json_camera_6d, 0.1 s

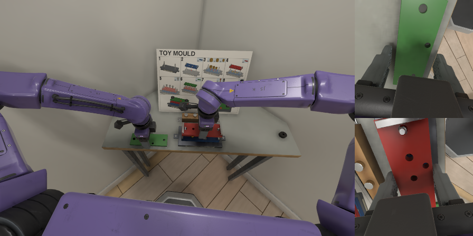R 105 48 597, 1 56 83, -4 83 -56, 58. L -132 88 630, 0 56 83, -4 83 -56, 69. Base. Camera 1422, 0 -56 -83
{"right": {"position": [0.105, 0.048, 0.597], "rotation": [0.999, 0.032, -0.032, -0.044, 0.826, -0.562], "gripper": 0.058}, "left": {"position": [-0.132, 0.088, 0.630], "rotation": [0.999, 0.032, -0.024, -0.040, 0.825, -0.564], "gripper": 0.069}, "base": [0.000, 0.000, 0.000]}

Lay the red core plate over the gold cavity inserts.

{"right": {"position": [0.105, 0.061, 0.615], "rotation": [0.999, 0.034, -0.032, -0.046, 0.830, -0.556], "gripper": 0.048}, "left": {"position": [-0.132, 0.088, 0.629], "rotation": [0.999, 0.032, -0.024, -0.040, 0.825, -0.563], "gripper": 0.069}, "base": [0.000, 0.000, 0.000]}
